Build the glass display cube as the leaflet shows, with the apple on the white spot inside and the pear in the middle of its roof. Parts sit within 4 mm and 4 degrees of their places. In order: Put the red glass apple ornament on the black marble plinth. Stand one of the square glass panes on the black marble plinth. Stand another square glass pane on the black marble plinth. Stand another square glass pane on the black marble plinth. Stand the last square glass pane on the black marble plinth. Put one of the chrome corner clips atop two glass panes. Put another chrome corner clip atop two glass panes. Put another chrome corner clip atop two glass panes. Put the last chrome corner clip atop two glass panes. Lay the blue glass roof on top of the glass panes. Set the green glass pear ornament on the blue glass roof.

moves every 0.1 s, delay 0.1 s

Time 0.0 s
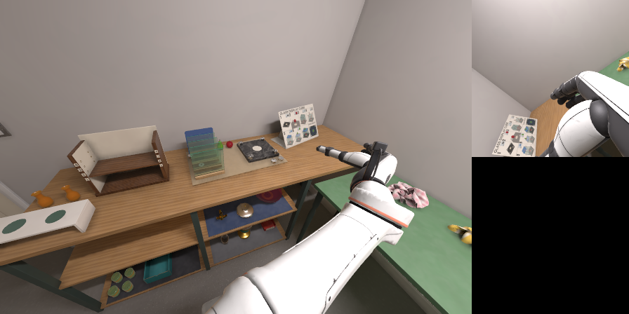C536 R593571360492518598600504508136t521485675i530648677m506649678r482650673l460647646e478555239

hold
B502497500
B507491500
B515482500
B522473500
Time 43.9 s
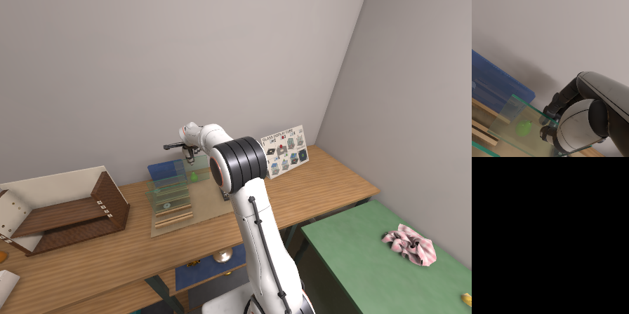C536 R438640434498600507464493593000t521555676i533575678m508576677r486559581l469559573e503550313

R550493518
R548493519
R547494521
R545495524
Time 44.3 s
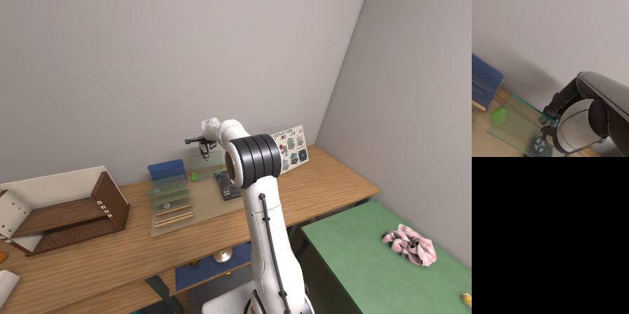C536 R458638443498600507464493593000t521555676i533575678m508576677r486560580l469559572e510549315

R544497528
R542498531
R540498531
R538498528
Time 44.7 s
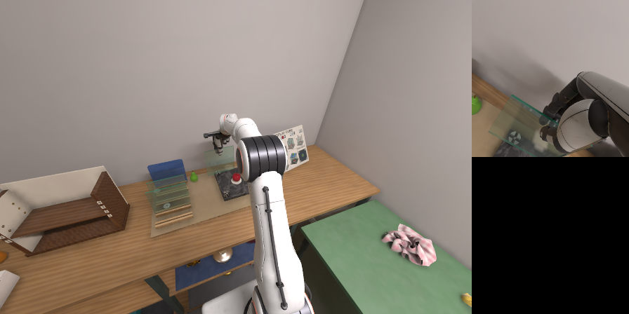C536 R477637456498600506464494593000t521555676i533575678m508576677r486560580l469559572e516553322

R536499524
R529500517
R520500510
R511499504
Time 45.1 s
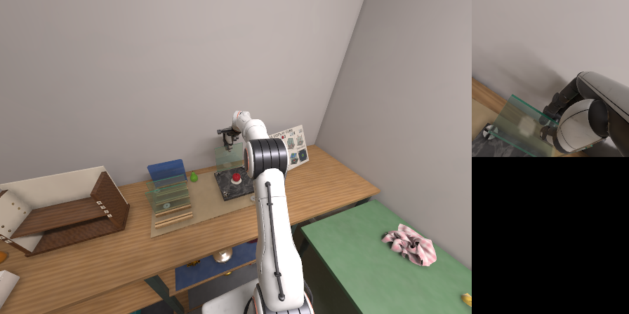C536 R491638466498600506464494593000t521555676i533575678m508576677r486560580l469559572e520559330

R505498500
R501498499
hold
R500498499
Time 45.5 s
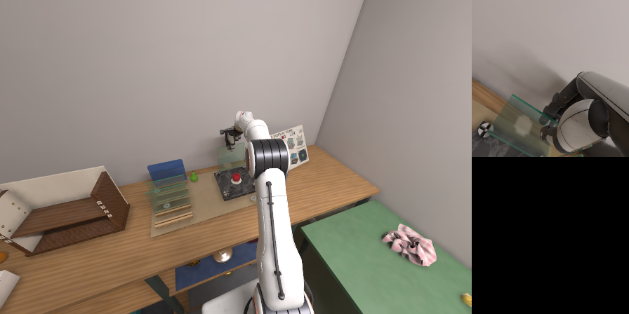C536 R493639467498600507464493593000t521555676i533575678m508576677r486560580l469559572e522560331

hold
hold
hold
R500497498
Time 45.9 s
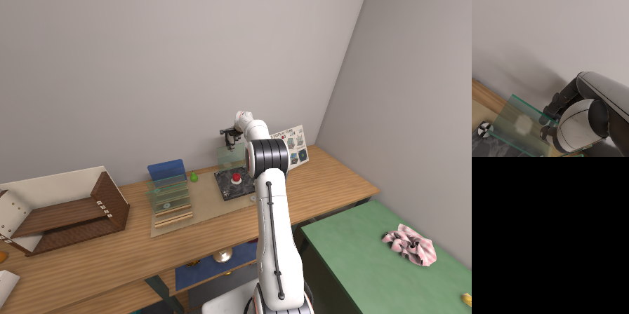C536 R493639467498600507464493593000t521555676i533575678m508576677r486560580l469559572e522560331

R499497498
hold
Rt502520493i498488495m500492496r500501499
hold
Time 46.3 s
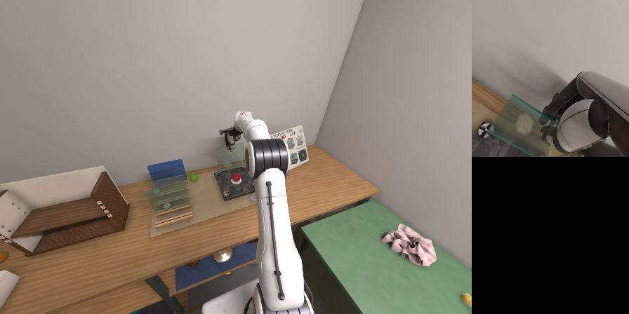C536 R492639466498600507464493593000t521555676i533575678m508576677r486560580l469559572e521559331

hold
R500499499500500499500
R501500501500501498500
R500501501501501498500
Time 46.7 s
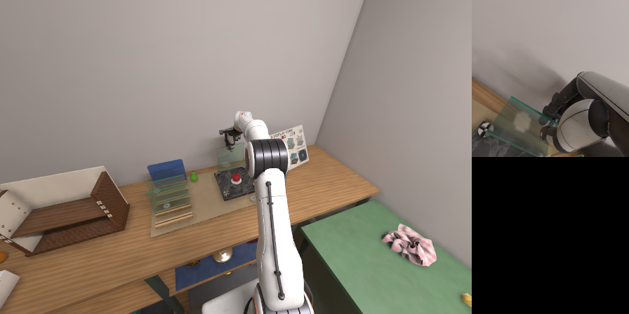C536 R492639467499600507464493593000t521555676i534574678m509576677r486561579l469559572e521560331

R499501499501501498500
R498502498
R498502498501500499500
R498502498
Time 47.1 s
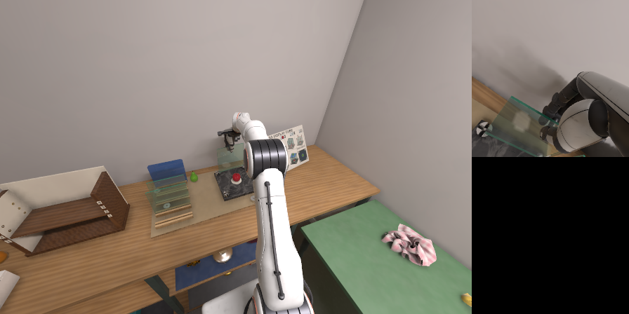C536 R492641467501600507465493594000t521555676i534574678m509576678r486561579l469559572e520560331

R497501497500500499500
R496500496500500499500
R496500497
hold
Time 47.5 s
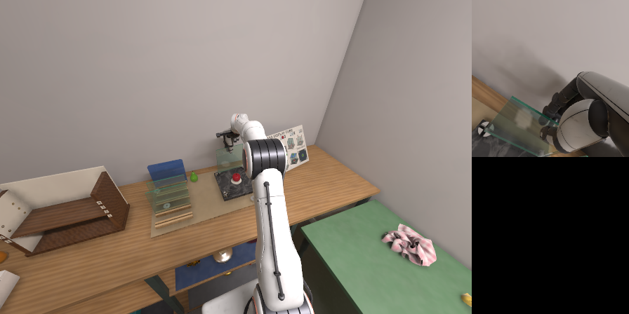C536 R491642466502600508465493594000t521555676i534574678m509576678r486561579l469559572e520559331

hold
hold
R501499498500501499500
R502497499501503498500
R503496500501504498500
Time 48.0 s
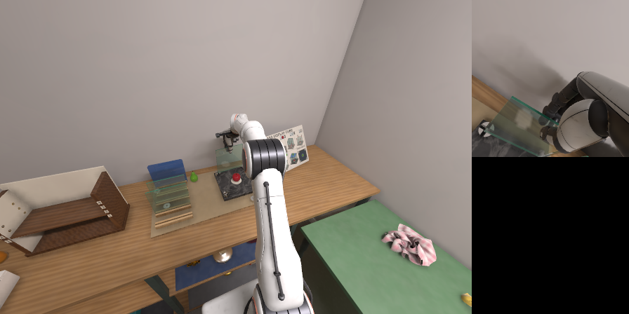C536 R490642466503600508466494594000t521555676i534574678m509577678r486561579l469559572e519559331

R504494500501505497500
R504494500502504497500
R502496499
R501499499
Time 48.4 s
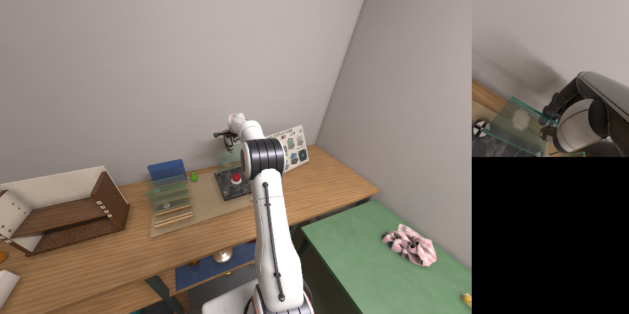C536 R492641467507599509471493596000t521555676i534574678m509577678r486561579l469559572e518558330

R500501499
R498502498500500499500
R496501498
R495499498500500499500
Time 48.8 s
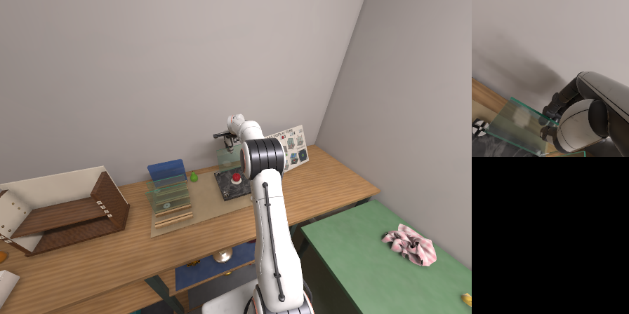C536 R492642467508599509472493596000t521554676i534574678m509577678r486561579l469559572e518559330

R496498499
R498498499500500499500t503521493i497490496
hold
hold
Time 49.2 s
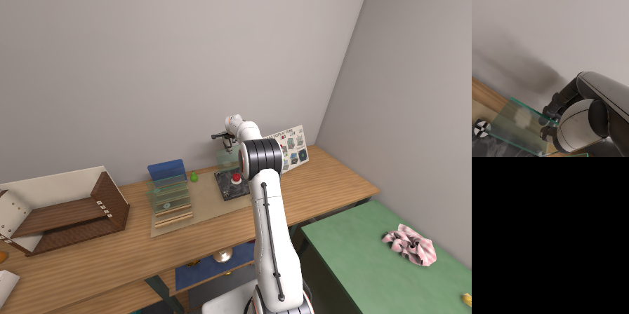C536 R490643466509599509472494596000t521554676i534574678m509577678r486561579l469559572e517559330

R500497498
R499497497500501499500
R499496497501503499500
R499497497
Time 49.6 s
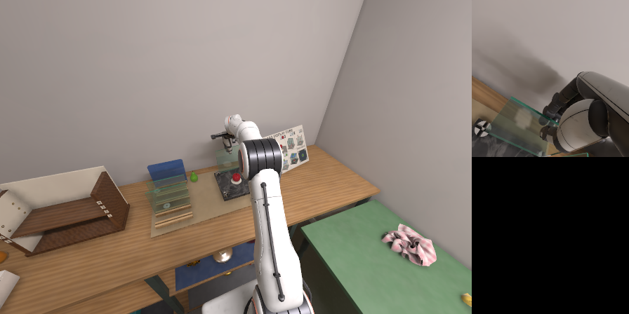C536 R490643466510599509472494596000t521555676i533574678m509577678r486561579l469559572e517559330

R500498498500501500500
R502499500499500501500
R504500501499500503500
R506500501499500504500
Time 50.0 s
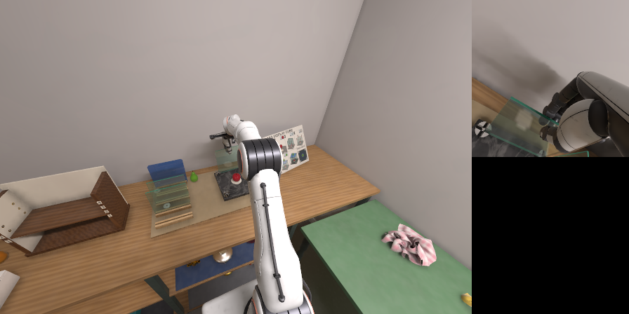C536 R490643466510599509474494596000t521555676i533574678m509577678r486561579l469559572e517559330

R506500500499500503500
R506501500499500502500
R506503500
R506506500499500501500
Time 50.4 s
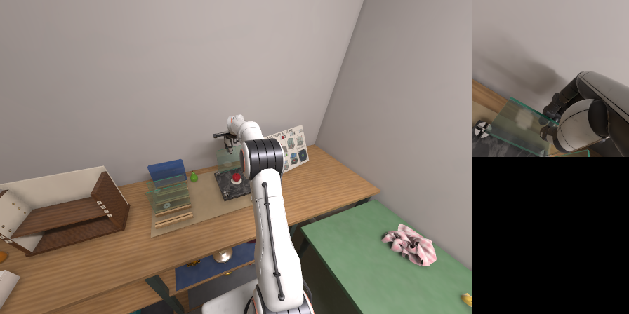C536 R491643467505600507474494596000t521555676i533574678m509577678r486561579l469559572e518559331

R500498499500500500500
hold
hold
hold
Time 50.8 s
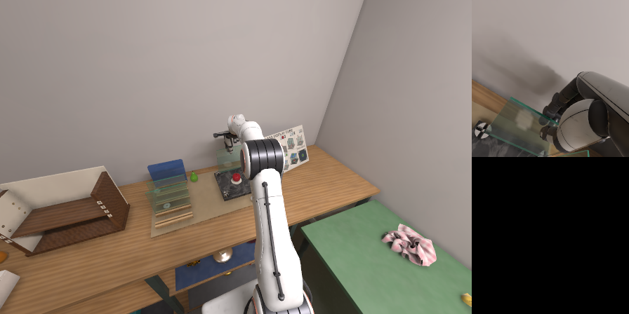C536 R491643467505600507474494596000t521555676i533574678m509577678r486561579l469559572e518559331

hold
hold
R501498499
R502500500500500501500
R504501500499500503500
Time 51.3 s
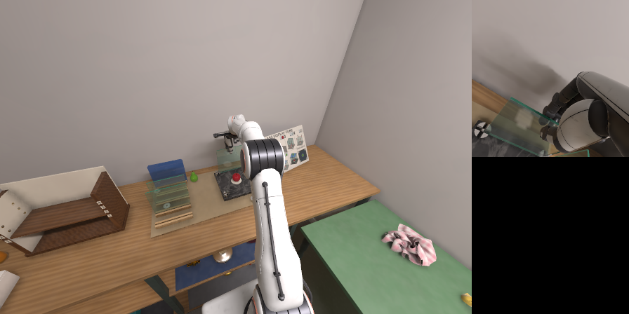C536 R492643467505600507474494596000t521555676i533574678m509577678r486561579l469559572e518559331

R504502500
R502502499
R500503498t504521493m499490495
R500503498
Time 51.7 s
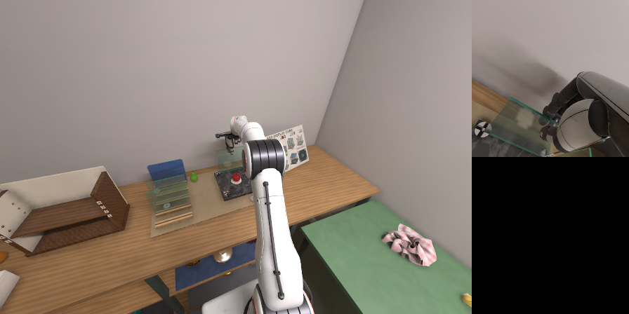C536 R493645467502600506474494596000t521555676i533574678m509577678r486561579l469559572e519560332

R500503499
R500503499
hold
hold
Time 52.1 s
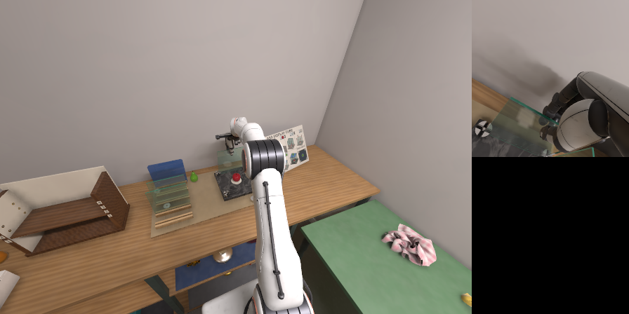C536 R493647467502600507474494596000t521555677i533574678m509577678r486561579l469559572e519561332

R500498499
hold
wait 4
R500500498t503512496i499494498m500494497
Rt500501500i500499500m500499500
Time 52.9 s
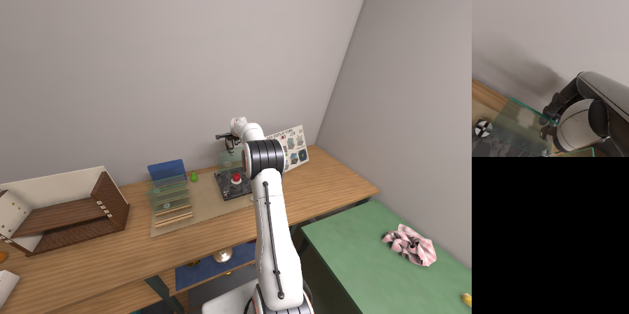C536 R493647467502600506474494596000t521555677i533574678m509577678r486561579l469559572e519561332

Rt500499500i500501500m500501500
Rt500499500i500502500m500502500
R500499499t500498500i500502500m500502500
R500496499t500498500i500503500m500503500
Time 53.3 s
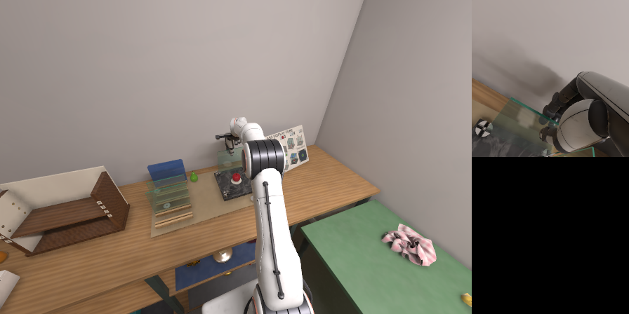C536 R493647467502600506474494597004t520552677i534576678m509579678r486561579l469559572e519560332

R500486499t501492500i500510500m500507500r500499502l500499502
R499474498t501492500i500512500m500509500r500497509l501497508
R492467490500499500500r500499507l500499506
R483468481r500499504l500499504
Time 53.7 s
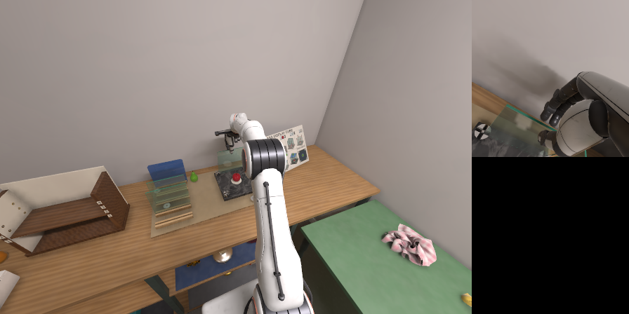C536 R492639467502600507474494596020t521545677i534587678m509587678r486559585l469557577e519559331

R473475471500499500500r500497505l501498504
R468484465r500497505l501498504
R464488462499498500500r500499506l501499504
R464488463499498501500r500500503l501500502
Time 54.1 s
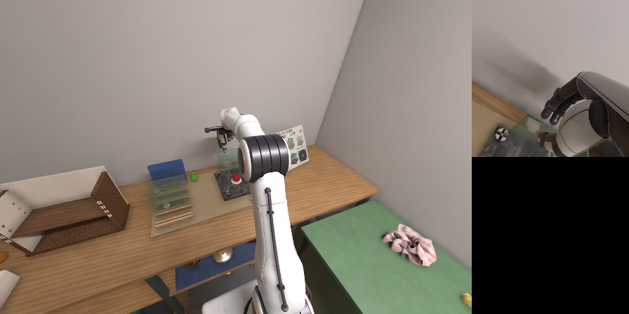C536 R480630454501600507473494596024t521544677i534589678m509589678r486556591l470555582e517551321

R465488463499498501500r500501502l501500502
R464488462
R464488463499498500500
R465489464
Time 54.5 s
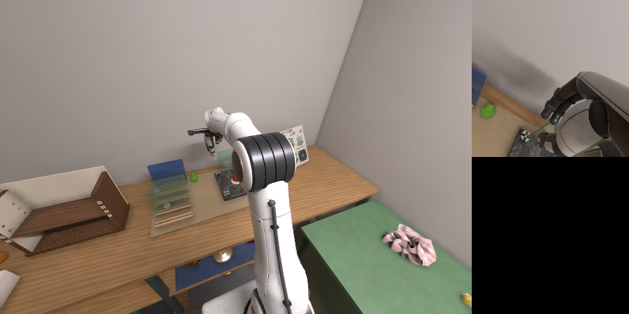C536 R466626440500600507471493595024t521544677i534589678m509589678r486557594l470555584e514544309

R464494463499498501500
R465500463
R465508463
R465512464499498500500
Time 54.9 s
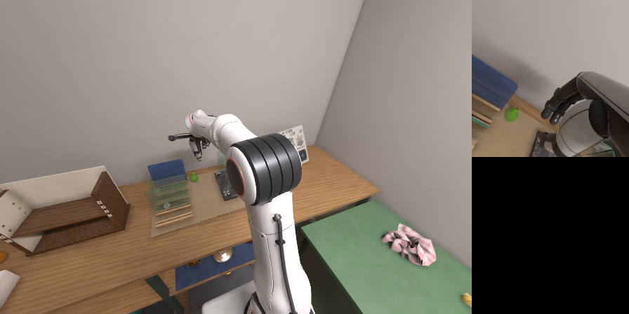C536 R448624422500600507469493595024t521544677i534589678m509589678r486557594l470555584e512540300

R466515465
R467515464499498501500
R466514463
R465514463500498501500
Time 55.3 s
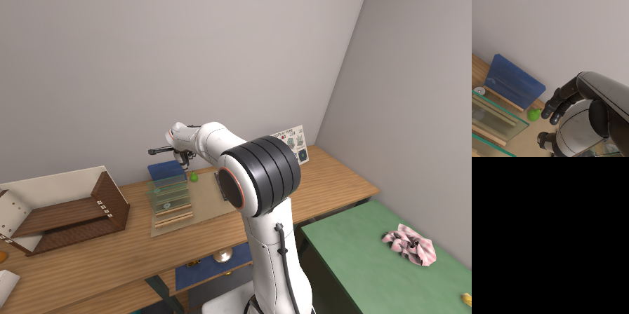C536 R433631407499600507466493594024t521544677i534589678m509589678r486557594l470555584e510539294

R466514464499498501500
R468516465499498501500
R473520471
R478525476
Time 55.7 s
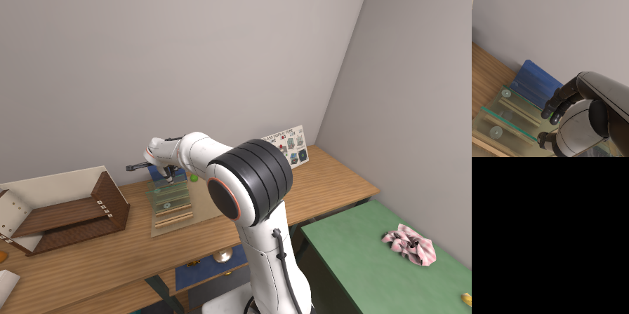C536 R418638392498600507464493593024t521544677i534589678m509589678r486557594l470555584e506539291

R489525488499499501500
R497523495
R502518499
R502512500
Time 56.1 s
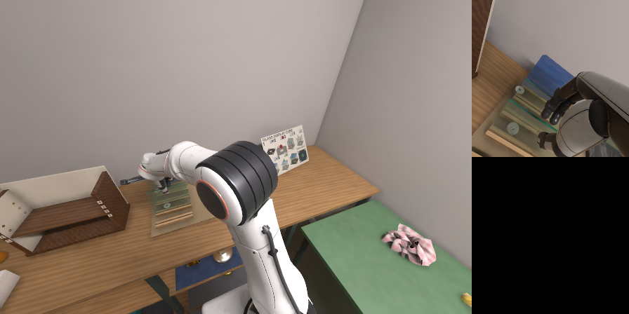C536 R413648387498600506463494593024t521544677i534589678m509589678r486557594l470555584e502541292

R502508500
R502503500
hold
hold
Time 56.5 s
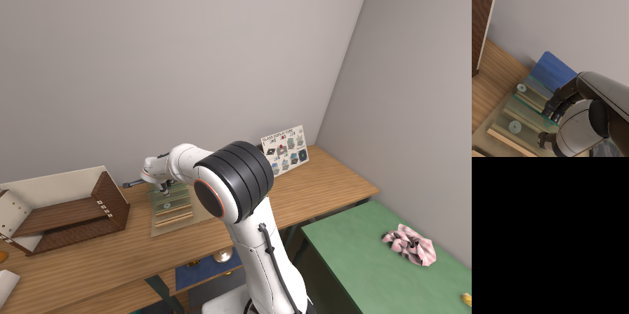C536 R413652387498600506463494593024t521544677i534589678m509589678r486557594l470555584e501541294

hold
R501499499
Rt500506500i500494500m500494500
hold
Rt500506500i500494500m500494500
Rt500506500i500494500m500494500
Rt500505500i500494500m500494500
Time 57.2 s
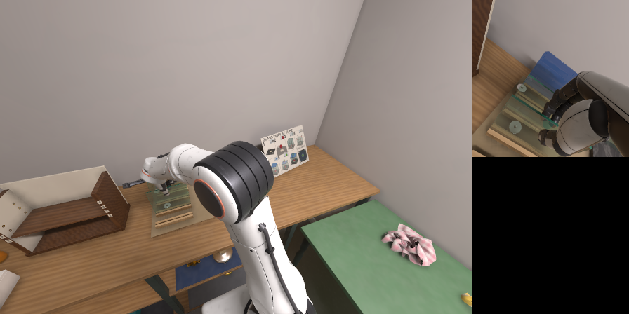C536 R413652387498600506463494593014t521548677i534584678m509584678r486557594l470555584e501541294

Rt500505500i500494500m500494500
Rt500506499i500493499m500494499
Rt500504499i499497499m500498499
Rt501512496i498495498m499495497r500500497l500501497
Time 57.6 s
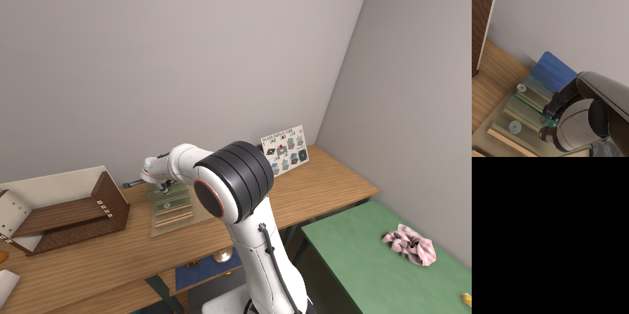C536 R413652387498600506463494593002t521553677i534577679m509577679r486557594l470555584e501541294

Rt502520492i497492496m499492495r500500496l501500496
R503492500t502522492i498490496m499490495r500500496l501501496
R505480500i498489496m499490495r500500496l501501496
R514471504r500500496l501501496
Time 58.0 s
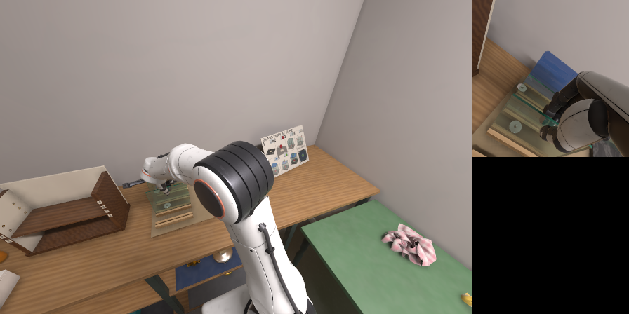C536 R414651387498600505463494593000t521555676i533576678m509576678r486557590l470556581e501541293

R528470508m499490495r500500496
R541476512r499501496l500501497
R547480514r499501496l500501497
R549484514
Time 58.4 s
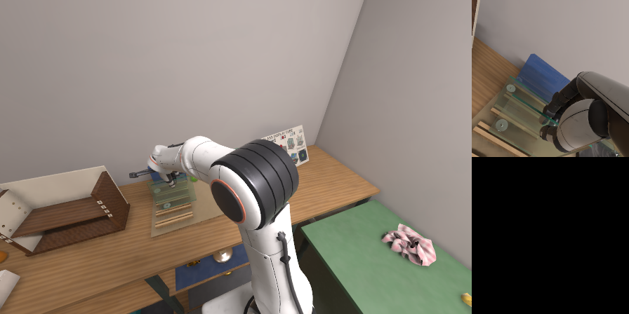C536 R424640390497600506463494593000t521555676i534576678m509576678r486557585l470557577e509538289

R550484515r500501497l500501497
R549485515
R550485515
R551487514r499502498l500501499
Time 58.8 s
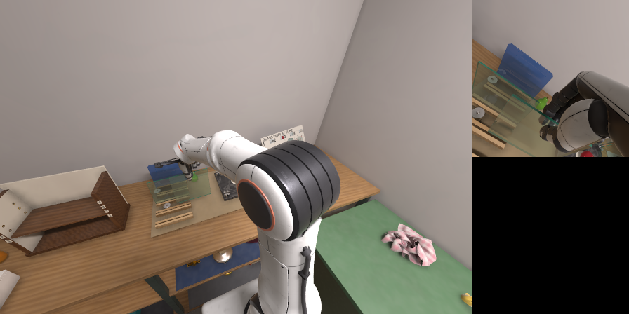C536 R444635397497600506463493593000t521555676i534576678m509576678r486558581l469558573e518536284

R551491515
R550497515
R550502515r500502499
R550503515
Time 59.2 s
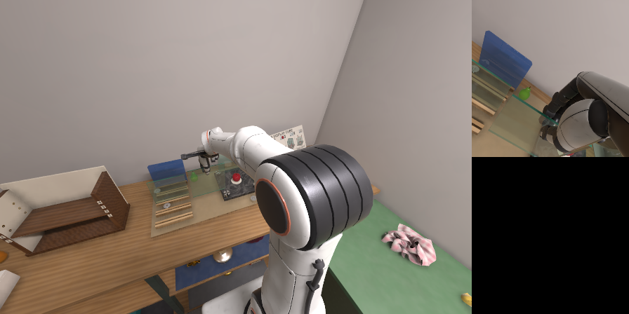C536 R466632404497600506464493593000t521555676i534576678m509576678r485560580l469559572e523535281

R550504515
R550505515
R551505515
R548504514
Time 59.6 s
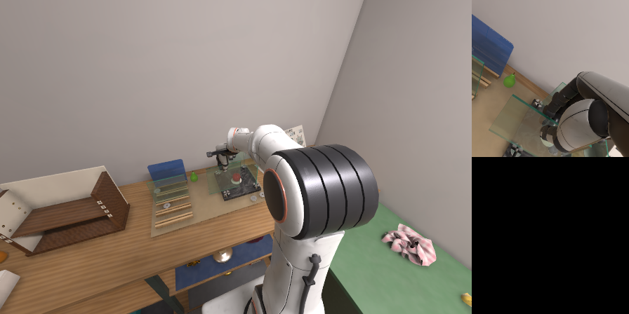C536 R488634411497600506464493593000t521555676i534576678m509576678r486561579l469559572e525535284

R544504513
R537504511
R528503508
R517501505
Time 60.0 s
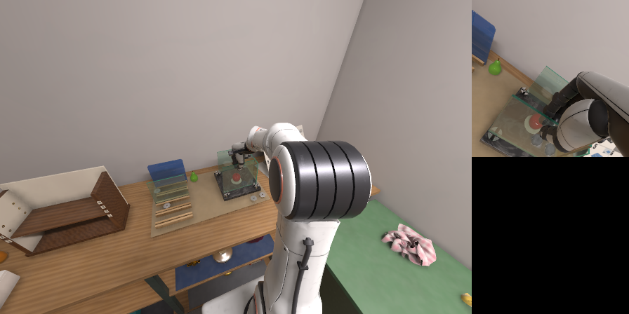C536 R507637417497600506464494593000t521555676i534576678m509576678r486561579l469559572e527536289

R508500502
R503499500
hold
hold
